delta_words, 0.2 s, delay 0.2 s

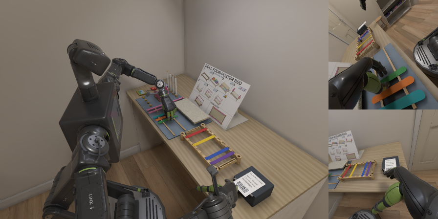R 133 658 447, -32 66 68, 94 18 28, 96, tips 15 -12 123, 21 106 124, 4 106 125, -13 107 122, -28 104 102. L -32 807 1062, 0 100 0, -47 0 88, 20, tips 15 -29 125, 24 -65 125, 6 -64 125, -10 -40 66, -21 -39 60. Base. Camera 839, -4 57 82, 100 7 0

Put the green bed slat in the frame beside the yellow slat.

R right 0 L left 1 down 8 near 1 close 1t500500499i500500500r500500500l500500500 B500500500
